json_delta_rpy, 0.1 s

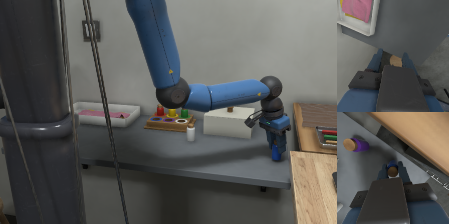R 274 -632 851, 14 -21 -97, -82 -57 0, 31. L 452 272 953, 20 -3 -98, -98 -1 -20, 56. Base. Camera -855 -387 1360, 94 11 -33, 11 -99 -1

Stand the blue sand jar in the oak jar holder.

{"right": {"position": {"x": 0.1, "y": 0.4, "z": 12.0}, "grip": 0.22}}
